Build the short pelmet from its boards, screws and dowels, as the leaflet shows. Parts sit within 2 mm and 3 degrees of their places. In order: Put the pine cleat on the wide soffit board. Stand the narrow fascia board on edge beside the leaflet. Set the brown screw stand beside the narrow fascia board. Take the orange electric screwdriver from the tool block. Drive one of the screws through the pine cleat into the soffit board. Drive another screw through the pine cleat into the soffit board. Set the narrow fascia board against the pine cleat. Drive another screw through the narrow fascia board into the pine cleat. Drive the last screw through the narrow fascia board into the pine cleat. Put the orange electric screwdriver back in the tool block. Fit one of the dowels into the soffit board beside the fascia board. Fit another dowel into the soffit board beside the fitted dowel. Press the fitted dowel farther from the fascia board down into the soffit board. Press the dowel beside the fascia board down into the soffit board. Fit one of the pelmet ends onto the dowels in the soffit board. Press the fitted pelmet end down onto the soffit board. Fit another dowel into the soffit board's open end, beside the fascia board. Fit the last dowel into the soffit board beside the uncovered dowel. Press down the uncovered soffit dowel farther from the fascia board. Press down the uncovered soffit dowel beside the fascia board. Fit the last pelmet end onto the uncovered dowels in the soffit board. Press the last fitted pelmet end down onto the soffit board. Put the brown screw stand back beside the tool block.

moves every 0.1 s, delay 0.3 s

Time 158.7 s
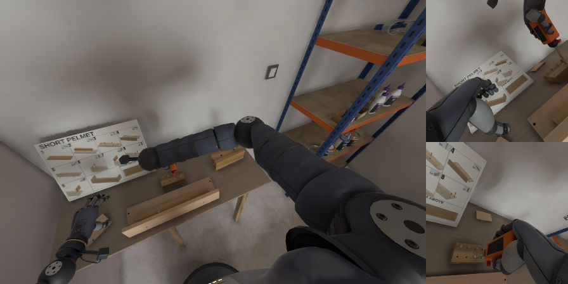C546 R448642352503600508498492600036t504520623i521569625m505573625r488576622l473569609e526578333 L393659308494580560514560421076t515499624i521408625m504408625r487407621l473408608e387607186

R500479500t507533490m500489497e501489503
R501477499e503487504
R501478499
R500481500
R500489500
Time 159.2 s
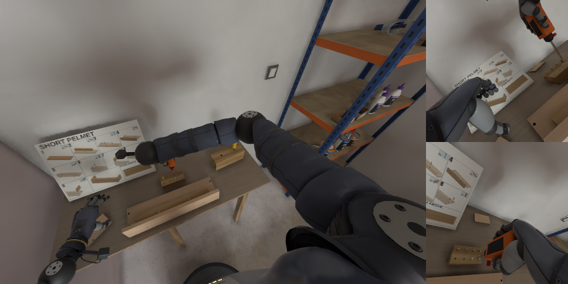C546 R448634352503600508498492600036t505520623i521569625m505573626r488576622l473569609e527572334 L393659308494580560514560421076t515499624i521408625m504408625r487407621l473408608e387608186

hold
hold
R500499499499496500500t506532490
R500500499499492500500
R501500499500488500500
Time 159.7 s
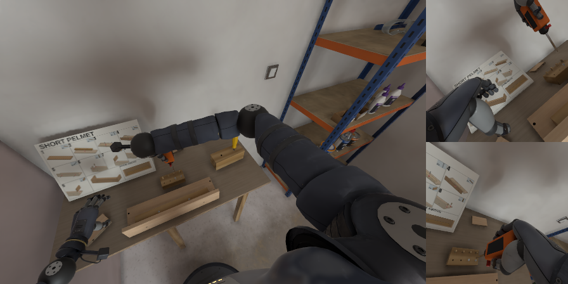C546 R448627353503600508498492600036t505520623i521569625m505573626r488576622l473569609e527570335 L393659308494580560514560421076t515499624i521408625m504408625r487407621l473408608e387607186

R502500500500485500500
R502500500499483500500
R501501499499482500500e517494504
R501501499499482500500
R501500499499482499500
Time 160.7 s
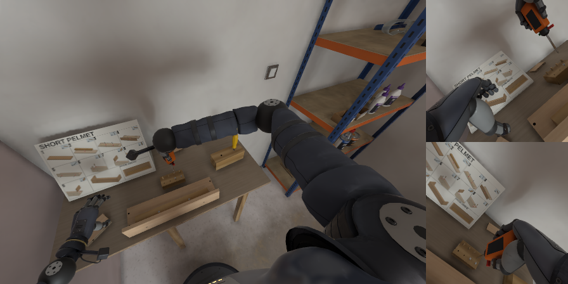C546 R449629352500600506445495583036t505520623i521569625m505573626r488576622l473569609e543567338 L393659308494580560514560421076t515499624i521408625m504408625r487407621l473408608e387607186

R501500499499482500500
R501500499499482500500
R501501499499482500500
R501503500500483500500
R501506499500484500500
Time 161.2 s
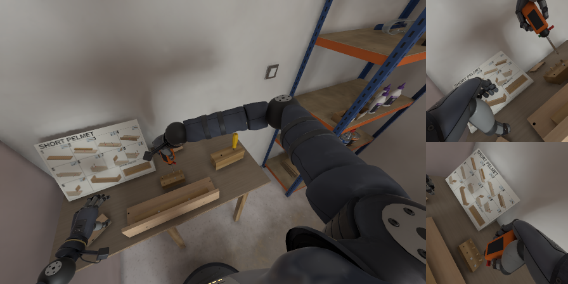C546 R449630352499600504419496559036t505520623i521569625m505573626r488576622l473569609e549564338 L393659308494580560514560421076t515499624i521408625m504408625r487407621l473408608e387607186

R501513499500490499500e498500500
R500517500e498506499
R500512499500499500500t505532490r501496499e499507499
Re500501500
hold
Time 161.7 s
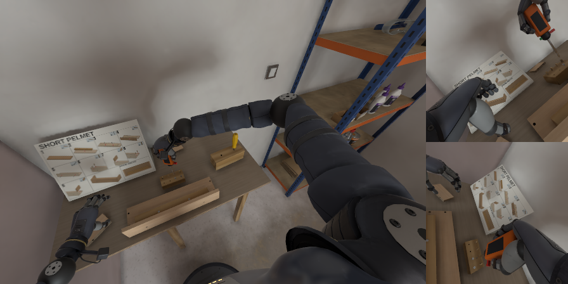C546 R449635351499600503407498537036t505520623i521569625m505573626r488576622l473569609e550565338 L393659308494580560514560421076t515499624i521408625m504408625r487407621l473408608e387607186

hold
hold
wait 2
R500498500
hold
hold
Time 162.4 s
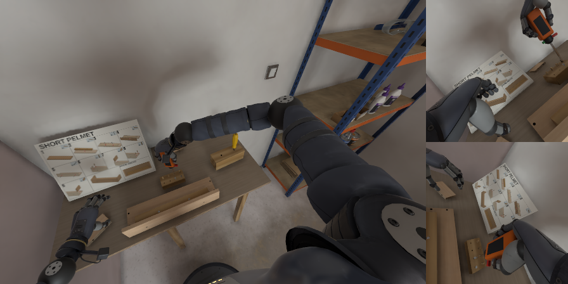C546 R449637351498600503407497536036t504521623i521569625m505573626r488576622l473569609e550565338 L393659308494580560514560421076t515499624i521408625m504408625r487407621l473408608e387607186

hold
R500503500
R500507500501500501500
R501507499
R501505500501501500500
R501504500
R500503499
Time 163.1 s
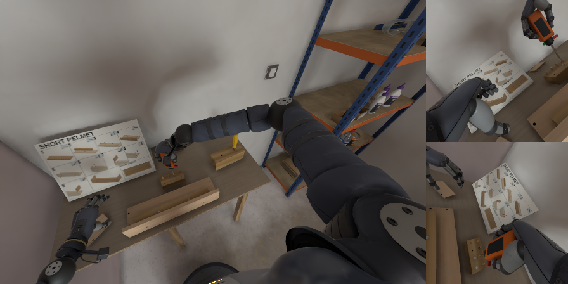C546 R449640351497600504407496536036t504521623i521569625m505573626r488576622l473569609e550567338 L393659308494580560514560421076t515499624i521408625m504408625r487407621l473408608e387607186

R500503500
R500504500
R501504500
hold
hold
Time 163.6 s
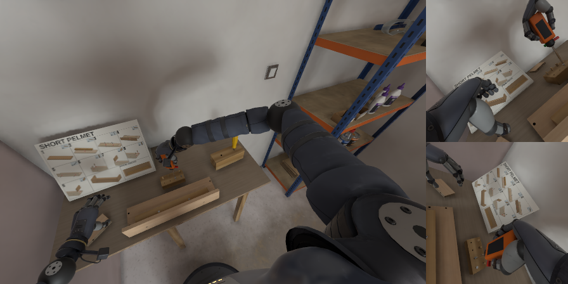C546 R449641352498600505407496537035t504520623i521569625m505573626r488576621l473569609e549568338 L393659308494580560513560421076t515499624i521408625m504408625r487407621l473408608e387607186

hold
hold
R501504500500491500500
R503504500500483500500
R504504501500481500500
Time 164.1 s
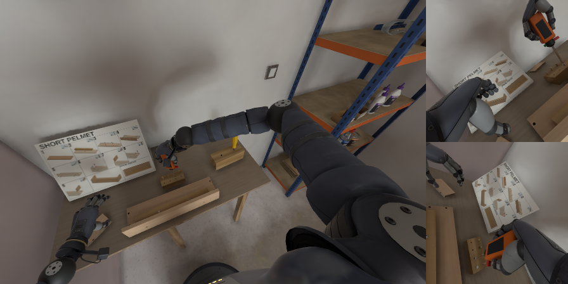C546 R449641352498600504407496537035t504520623i521569625m505573626r488576621l473569609e549568338 L393659308494580560514560421076t515499624i521408625m504408625r487407621l473408608e387607186

R503504501500481500500
R503502501500481500500
R503502501500480500500
R503502501500480500500
R503502501500482500500
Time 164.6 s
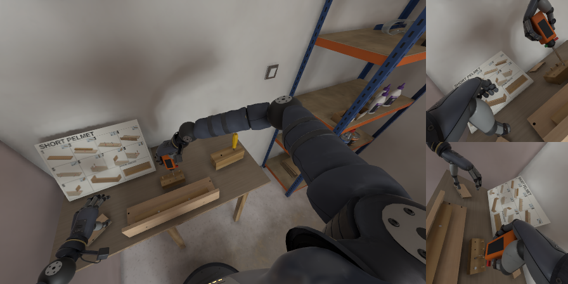C546 R450641351496600503400496503035t504520623i521569625m505573626r488576621l473569609e549566338 L393659308494580560514560421076t515499624i521408625m504408625r487407621l473408608e387607186

R502502501500489500500
hold
R500502500501499500500
hold
hold
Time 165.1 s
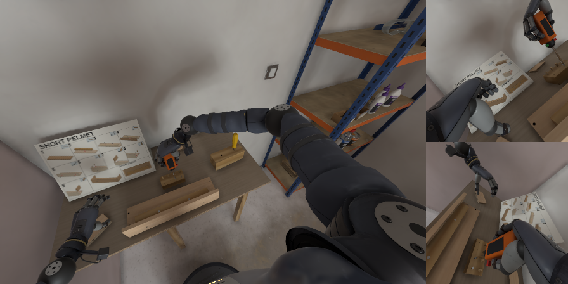C546 R451641351495600502402496478035t504521623i521569625m505573626r488576621l473569609e549572337 L393659308494580560513560421076t515499624i521408625m504408625r487407621l473408608e387607186

hold
hold
hold
hold
R501497501
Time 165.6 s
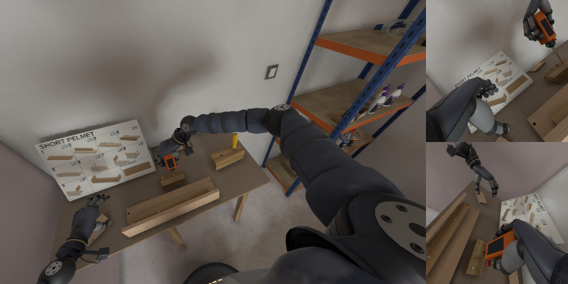C546 R451641351495600502403496478035t504520623i521569625m505573626r488576621l473569609e549572337 L393659308494580560514560421076t515499624i521408625m504408625r487407621l473408608e387607186

R501493501
R499487501
R499482500
R500477499e501485503
R501475499e502483503
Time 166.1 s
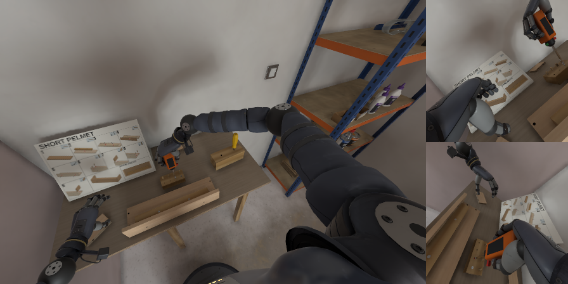C546 R451639351496600502403496478035t504520623i521569625m505573626r488576621l473569609e550570337 L393659308494580560514560421076t515499624i521408625m504408625r487407621l473408608e387607185

R501477499
R500482499t507532491r500497500
R500489500
hold
hold
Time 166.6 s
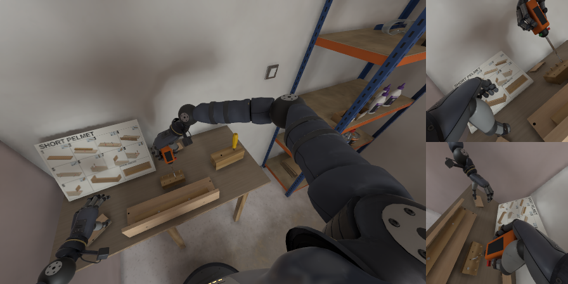C546 R451628351495600503403496478035t504520623i521569625m505573626r488576622l473569609e551563338 L393659308494580560514560421076t515499624i521408625m504408625r487407621l473408608e387607186

R502492492502500502500
R505483484505501505500
R509473475508501508500
R510468467510501510500
R507467460511501511500
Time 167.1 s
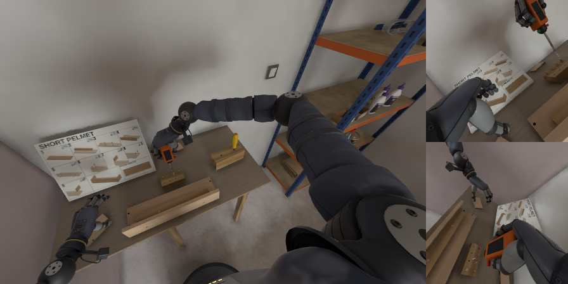C546 R453622347491599508403492479036t504520623i521569625m505573626r488576622l473569609e555561338 L393659308494580560514560421076t515499624i521408625m504408625r487407621l473408608e387607185

R502472456511500512500
R493481455511500512500e508517498
R485490456511501512500
R479502462512501512500
R476512470512501513500
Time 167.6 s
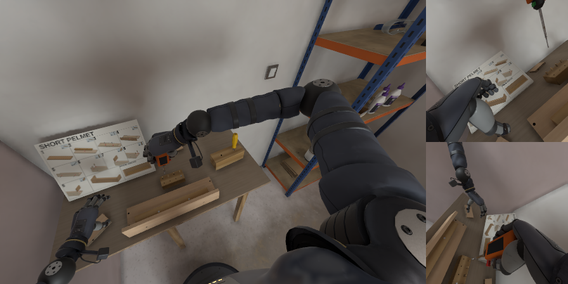C546 R453608328472592527405478477036t504520623i521569625m505573626r488576622l473569609e566556337 L393659308494580560513560421076t515499624i521408625m504408625r487407621l473408608e386607186

R479526485512501514500
R483537501512502514500 L501499500
R487544511512501513500 L507493504
R489547515513501512500 L514485510499499500500
R490547512514501511500e506556458 L521478515498499499500
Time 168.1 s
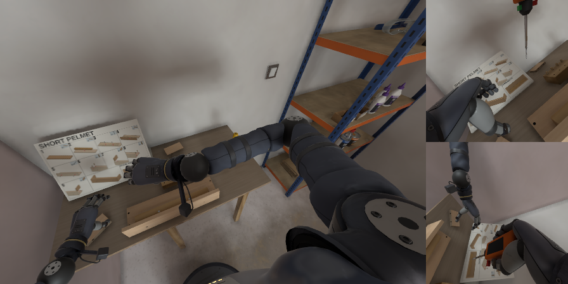C546 R440620317451573548413459472036t505520623i521569625m505573626r488576622l473569609e560587332 L393658308494580560514560421076t515499624i521408625m504408625r487407621l473408608e386607186

R491545504515501511500e504556448 L527472518497499499500
R495539490516501509500e504554441 L529469519496499499500
R500532477517502506500 L530468519496499499500
R501525471517502505500 L531468518497499500500
R502522470516502504500e499525452 L530470518497499500500
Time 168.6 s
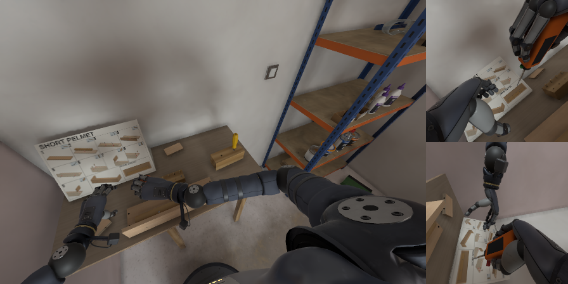C546 R435643318440547565421452462036t505520623i521569625m505573626r488576622l473569609e562618306 L406645317494583556516556419076t515499624i521408625m504408625r487407621l473408608e380602197

R501522469516503504500t505532491r501496500e495512474 L529470519496499499500
R500522468517502505500e490507487 L531468520495498498500
R500522467518502505500 L529474512492497498500
R500522466518502505500 L524485497488495497500
R502521462517502505500 L517498482485494496500
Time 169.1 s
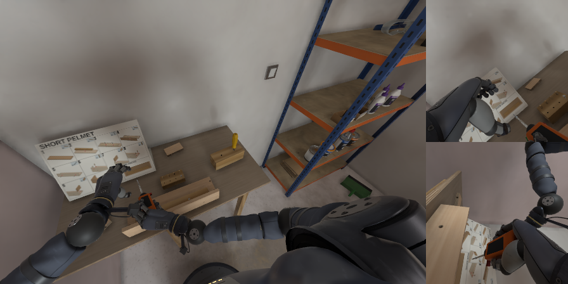C546 R435654304441523577423458453036t505520623i521569625m505573626r488576622l473569609e560631285 L422629326494587550519550415076t515499624i521408625m504408625r487407621l473408608e380606217

R504518456515504503500 L509512473484494496500e502501507
R506514452511506500500 L503525472485494497500e501502498
R509509450506506498500 L500536476486494497500
R511506450503507497500 L500544481487495497500
R512504451502507497500 L501547485489496497500
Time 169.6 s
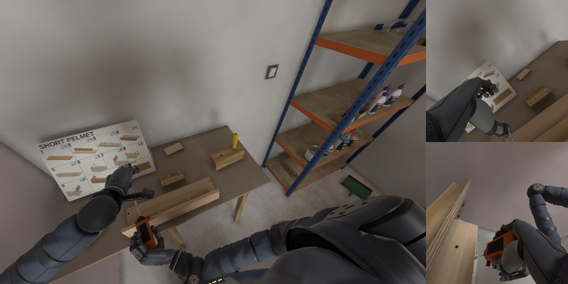C546 R437663281446495584422467447036t505520623i521569625m505573626r488576622l473569609e552635272 L430632316495597524531525408076t515499624i521408625m504408625r487407621l473408608e383608225

R512507452501507497500 L501547488491496498500
R512513454500506497500 L500547489492497498500e507508494
R510523463499504497500 L500544491493498498500e506506496
R506535477 L499538495
R502537490498500499500 L500533499499499500500
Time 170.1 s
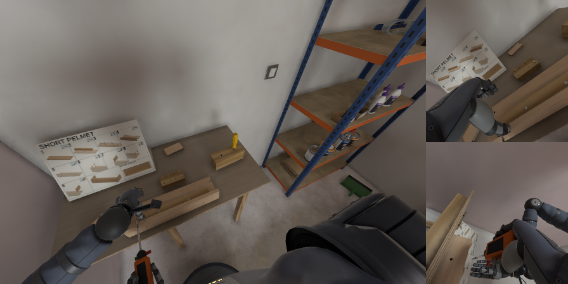C546 R443668255456495590414473457036t505520623i521569625m505573626r488576622l473569609e550637250 L430657307499600504539504408076t515499624i521408625m504408625r487407621l473408608e387613220

R499530500 L500531500
R498518503 L501529500
R499507502t504532491r500495499 L501525500
L500517500
L500507500
